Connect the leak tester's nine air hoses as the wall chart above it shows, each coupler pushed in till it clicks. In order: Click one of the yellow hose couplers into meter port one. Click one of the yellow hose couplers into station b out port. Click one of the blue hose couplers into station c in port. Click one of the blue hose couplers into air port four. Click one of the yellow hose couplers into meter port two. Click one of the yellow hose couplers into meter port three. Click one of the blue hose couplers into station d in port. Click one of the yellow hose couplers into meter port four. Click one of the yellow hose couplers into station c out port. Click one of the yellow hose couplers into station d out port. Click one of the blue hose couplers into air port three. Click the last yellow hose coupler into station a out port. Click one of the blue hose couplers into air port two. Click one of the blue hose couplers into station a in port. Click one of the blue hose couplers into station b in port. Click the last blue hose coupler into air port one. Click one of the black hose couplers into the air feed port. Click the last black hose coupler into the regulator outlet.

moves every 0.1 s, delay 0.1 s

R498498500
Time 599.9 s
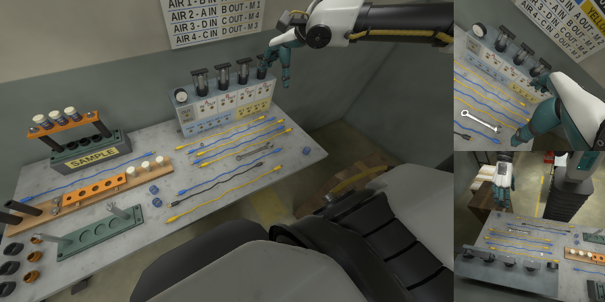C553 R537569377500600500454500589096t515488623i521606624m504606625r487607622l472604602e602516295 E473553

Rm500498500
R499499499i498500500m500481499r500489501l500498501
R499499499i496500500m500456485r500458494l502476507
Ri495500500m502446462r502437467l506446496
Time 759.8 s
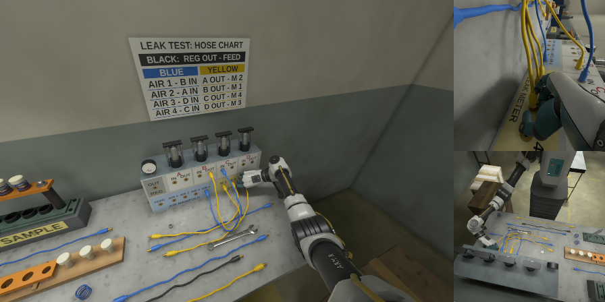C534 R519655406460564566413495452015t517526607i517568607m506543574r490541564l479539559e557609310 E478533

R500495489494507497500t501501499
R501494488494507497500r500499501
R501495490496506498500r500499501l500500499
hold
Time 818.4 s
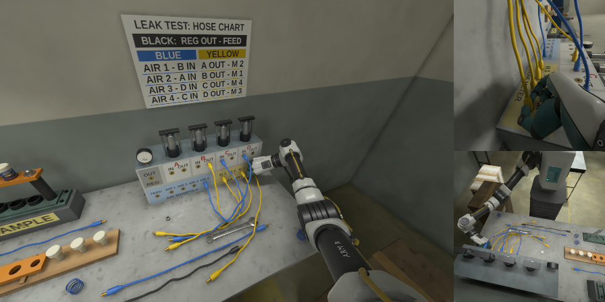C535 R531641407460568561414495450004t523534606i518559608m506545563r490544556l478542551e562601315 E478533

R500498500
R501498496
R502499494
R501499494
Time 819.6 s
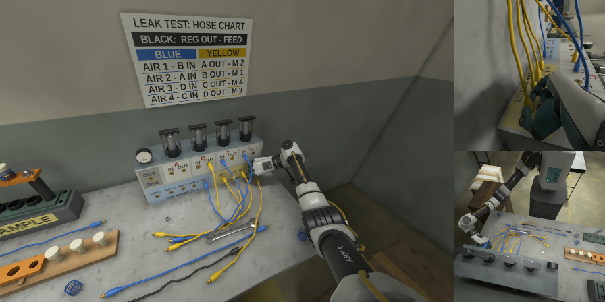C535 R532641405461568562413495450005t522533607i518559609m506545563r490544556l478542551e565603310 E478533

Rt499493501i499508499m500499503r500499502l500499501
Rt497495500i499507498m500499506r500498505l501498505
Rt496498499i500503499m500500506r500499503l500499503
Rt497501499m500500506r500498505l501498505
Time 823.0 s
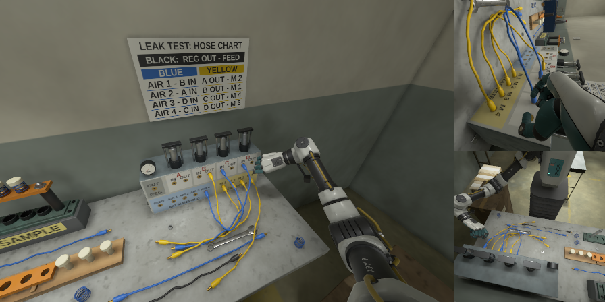C534 R537625398461568562413495450019t517524606i517571608m506543574r490540566l479539560e580603304 E478533

hold
R500494498
R500490498
R500483498
R499476499
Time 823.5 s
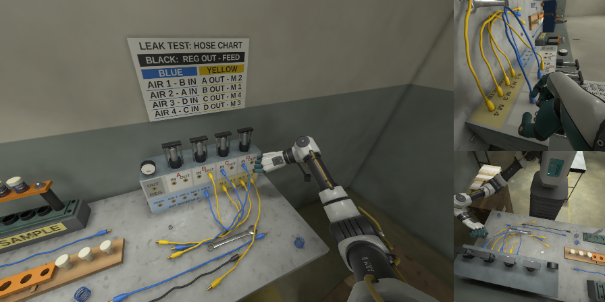C534 R537624398461568562413495450019t517524606i517571608m506543574r490540566l479539560e580602304 E478533

R499475499
R499479499
R499488498
hold
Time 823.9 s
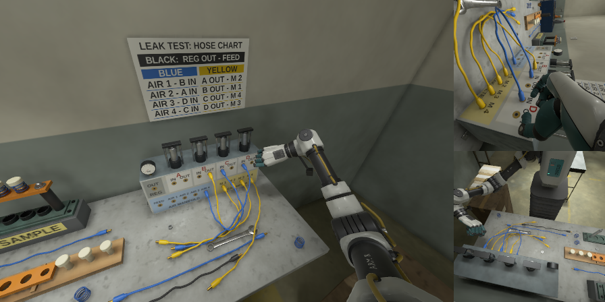C534 R537616398461568562413495450019t517524606i517571608m506543574r490540566l479539560e581599306 E478533

hold
R500497499
B498504500
B492513501
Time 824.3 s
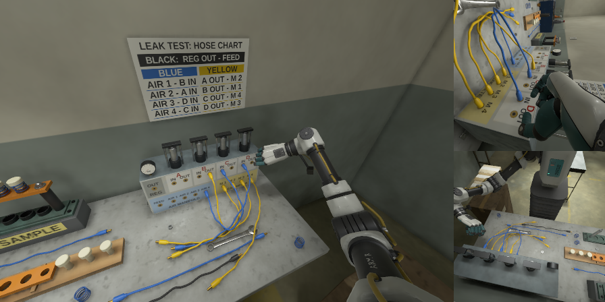C534 R537614398461568562413495450019t517524606i517571608m506543574r490540566l479539560e581599306 E478533

B484525501
B477534501
B475538502
B475538502
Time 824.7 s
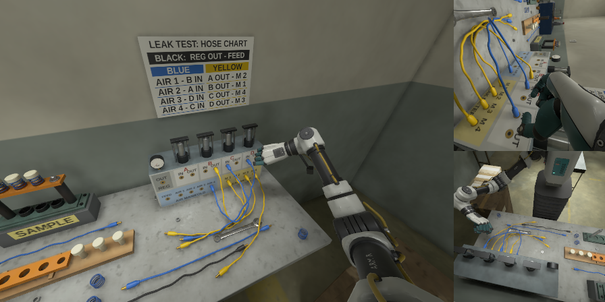C534 R536614397461568562413495450019t517524606i517571608m506543574r490540566l479539560e583599306 E478533

B479533501
B485523501
B494510501
hold
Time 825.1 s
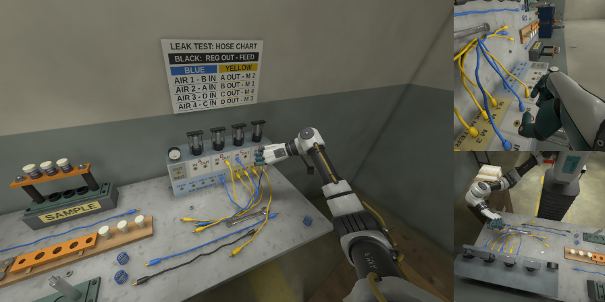C534 R538614399461568562413496450019t517524606i517571608m506543574r490540566l479539560e584599309 E478533

hold
hold
R496496496
hold
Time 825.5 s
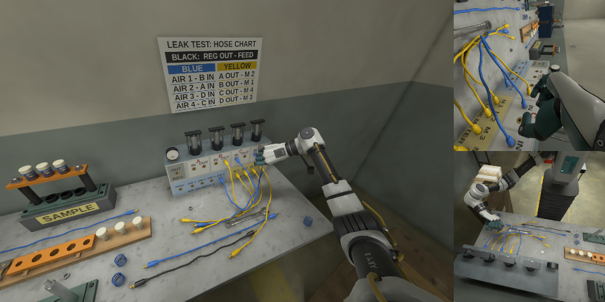C534 R537615398461568562413495450019t517524606i517571608m506543574r490540566l479539560e581599305 E478533

hold
hold
hold
hold
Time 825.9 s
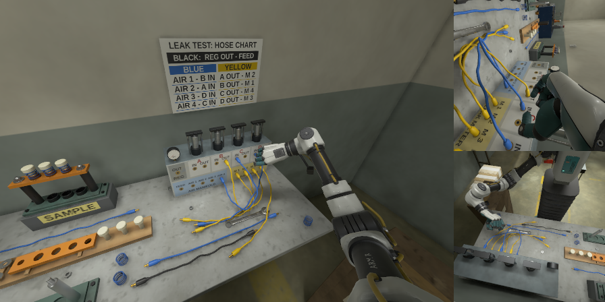C534 R537614398461568562413495450019t517524606i517571608m506543574r490540566l479539560e582599306 E478533

hold
R497498494498503499500
R496498488495506497500
R493500479490511495500
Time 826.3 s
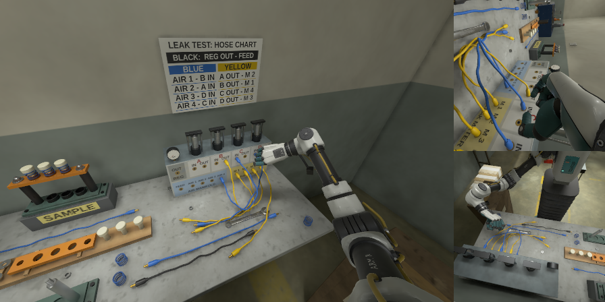C534 R537615397463569562412495453019t517524606i517571608m506543574r490540566l479539560e582599305 E478533

R490502472486515494500
R488507467483518494500
R489509467481520494500
R489511467480520495500
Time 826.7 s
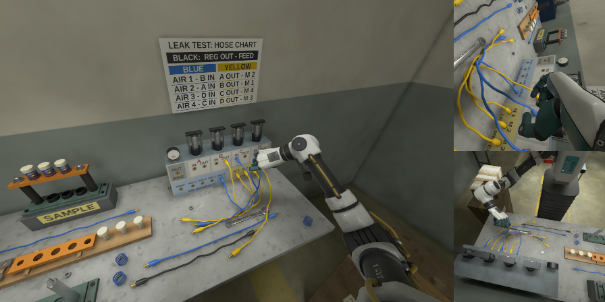C534 R534617386482583552404495473019t517524606i517571608m506543574r490540566l479539560e587602299 E478533

R488512467480520497500
R488513468480520499500
R489514468480520500500
R490514468480520501500
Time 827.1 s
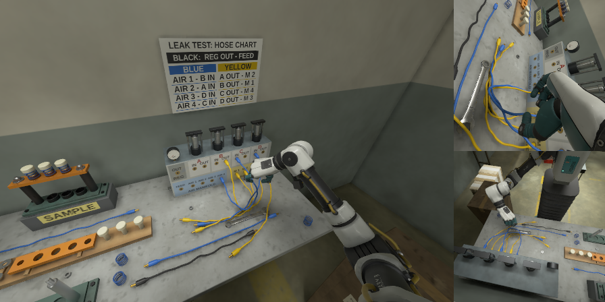C534 R530623372497595530400496503019t517524606i517571608m506543574r490540566l479539560e587607294 E478533

R490514468480520502500
R490513469481519504500
R489513469481519505500
R489513469482519506500
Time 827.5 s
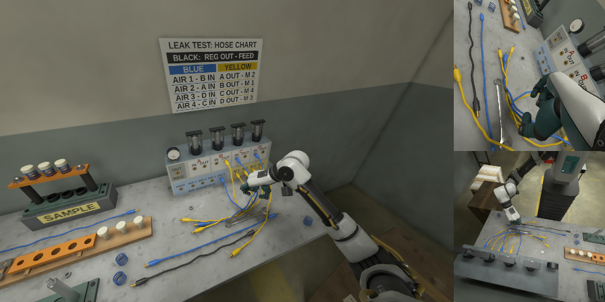C534 R527630359498600504405497531019t517524606i517571608m506543574r490540566l479539560e588611289 E478533

R490513469482520508500
R490514468483520509500
R490514468483520511500
R490516469484520512500
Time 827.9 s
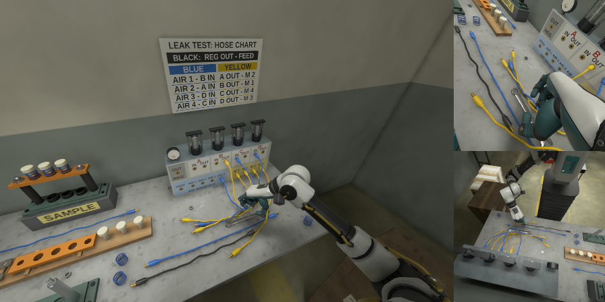C534 R523636345485597481417498556019t517524606i517571608m506543574r490540566l479539560e595609281 E478533

R491518471485520512500
R492522475487518512500
R493524479489515511500
R494522485493510508500
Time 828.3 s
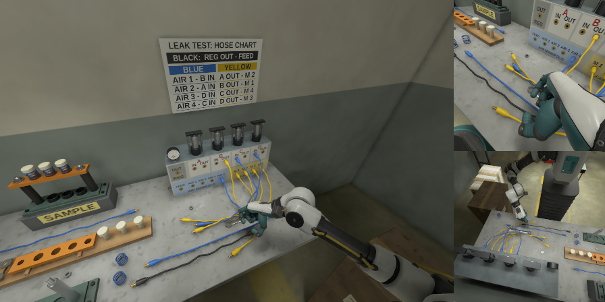C534 R519644334463588470435499576019t517524606i517571608m506543574r490540566l479539560e605603271 E478533

R495516490496506504500
R497508495
R498502498
hold
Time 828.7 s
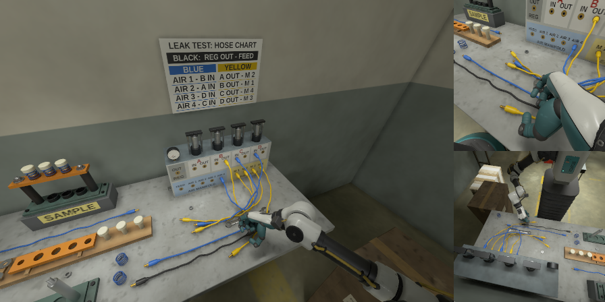C534 R517649330456584468441500581019t517524606i517571608m506543574r490540566l479539560e604607264 E478533

hold
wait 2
R497500501
hold
R498500501
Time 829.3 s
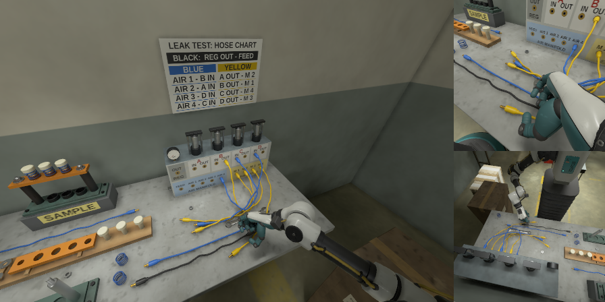C534 R517650330456584468441500581019t517524606i517571608m506543574r490540566l479539560e603608263 E478533

hold
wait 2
R495505497502500498500
R491511493504501495500
R487518488505501492500
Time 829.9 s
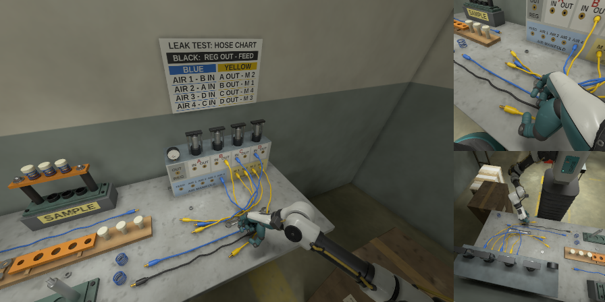C534 R517651330457585469441500581019t517524606i517571608m506543574r490540566l479539560e601611262 E478533

R485522485506501491500
R485524486505500492500
R487523489504500494500
R491519494
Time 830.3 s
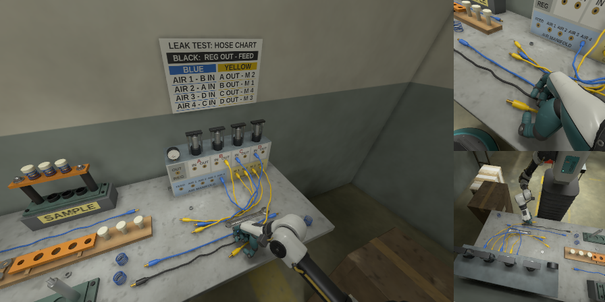C534 R512659325465591476442500582019t517524606i517571608m506543574r490540566l479539560e582628249 E478533

R495513497
R498507500
hold
hold
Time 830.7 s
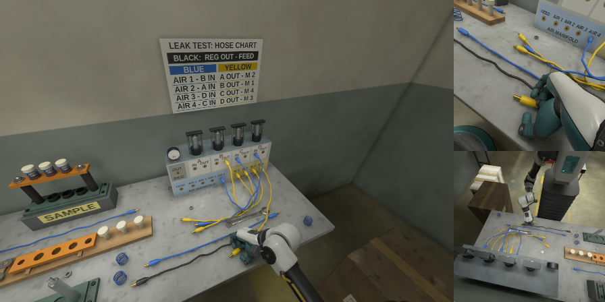C534 R510665324468592477442500582018t517524606i517570608m506543574r490540566l479539560e573633244 E478533

hold
Rt501505500i501495500
hold
hold
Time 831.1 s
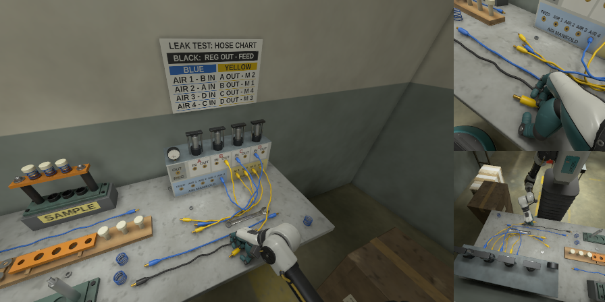C534 R510665324468592478442499582017t517524606i517570608m506543574r490540566l479539560e573633244 E478533

Rt500502500i500499500
R500501498
Rt500501500
Rt500502500
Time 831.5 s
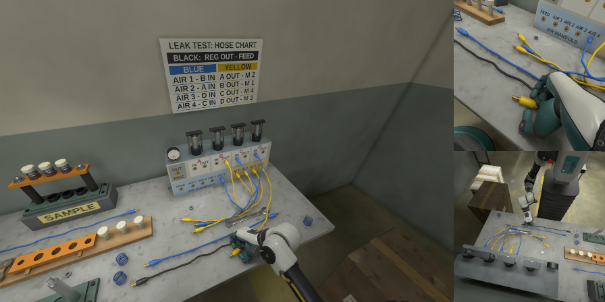C534 R510665324468592478442499582012t517529606i517569608m506543574r490540566l479539560e573633244 E478533

Rt500502500
Rt500502500i500499499
Rt500502500
hold
Rt500498500
